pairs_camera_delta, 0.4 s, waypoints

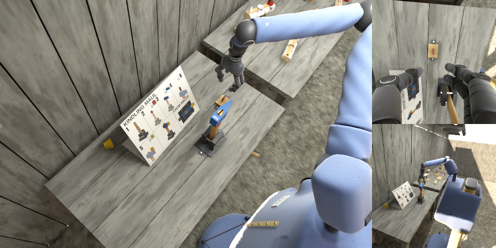R 204 -204 1343, -5 48 88, 77 58 -27, 48, tips 0 -36 177, 15 35 178, -15 35 178. Base. Camera 1296, 6 -47 -88

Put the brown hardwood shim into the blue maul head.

position x=+12 y=+27 z=+105 rotation rx=+0.4 ry=-0.1 rz=+0.1 grip=-1 thumb thumb_x=+0 thumb_y=+0 thumb_z=+0 index index_x=+0 index_y=+1 index_z=+0 middle middle_x=+0 middle_y=+1 middle_z=+0 | base forward=+0 left=+0 turn_left=+0.0
